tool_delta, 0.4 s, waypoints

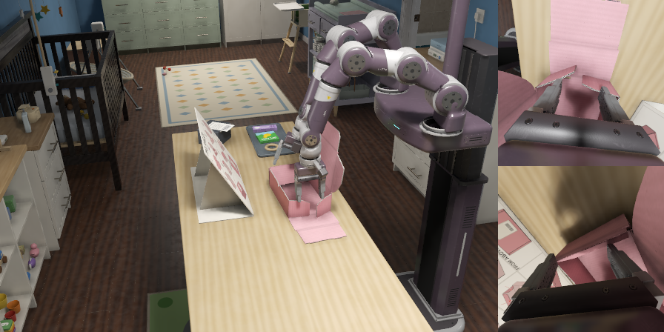R 115 879 1664, -34 94 -2, 93 33 -18, 94. L 172 880 1442, 2 100 0, -98 2 -18, 69. Base. Camera 961, -2 47 89, 100 4 0

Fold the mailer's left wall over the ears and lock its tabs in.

R510496504502500472499 L500499512502499500501 B500500500
